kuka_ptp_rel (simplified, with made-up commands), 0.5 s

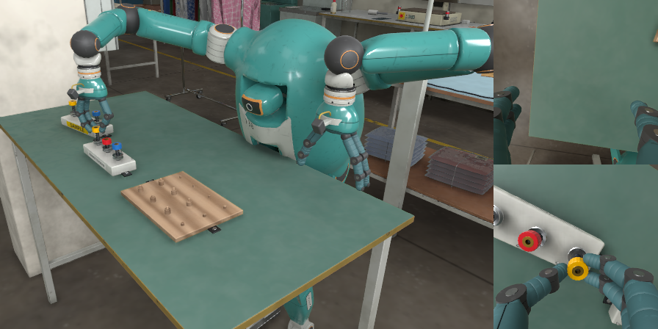R joints 102 87 -80 104 101 -83 108, 486 -336 84, 0 0 -100, 37 -93 0, 16, tips 0 -17 145, 12 17 146, -12 16 146. L joints 86 110 -56 128 -70 87 -48, 352 361 139, 0 0 -100, 0 -100 0, 126, tips 0 75 145, 12 -74 147, -12 -74 147. Torso joints 428. Camera 1068 763 531, -67 -60 -43, -67 74 2

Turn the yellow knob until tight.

R: PTP_REL {A1 1.66, A2 -0.39, A3 -2.26, A4 -0.66, A5 0.56, A6 0.43, A7 52.49}
R: GRIP(17.6)
R: SET_thumb({thumb_x 0.0, thumb_y -10.4, thumb_z 3.5})
R: SET_index({index_x 0.0, index_y 9.3, index_z 2.8})
R: SET_middle({middle_x 0.0, middle_y 7.4, middle_z 2.0})
L: PTP_REL {A1 -0.07, A2 -0.02, A3 -0.07, A4 0.01, A5 -0.05, A6 -0.07, A7 -0.01}
